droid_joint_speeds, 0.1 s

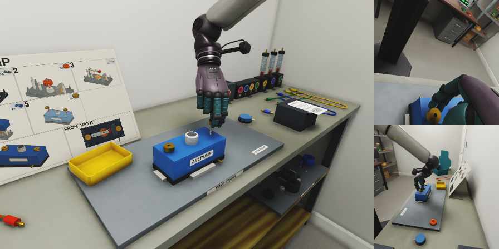R joints 4 80 32 60 -14 77 -142, 523 144 118, 1 0 -100, -95 31 -1, 18, tips 15 30 124, 24 62 126, 6 64 125, -10 41 61, -21 40 55. Torso joints 892. Camera 72 455 369, 80 -41 -45, -43 -90 5

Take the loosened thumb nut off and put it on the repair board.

[0.28, -0.01, -0.04, 0.11, 0.20, -0.26, 0.27, 0.96, 0.000, 0.000, 0.000, 0.000, 0.000, 0.000, 0.000, 0.000, 0.000, 0.000, 0.000, 0.000, 0.000, 0.000, 0.000, 0.000]
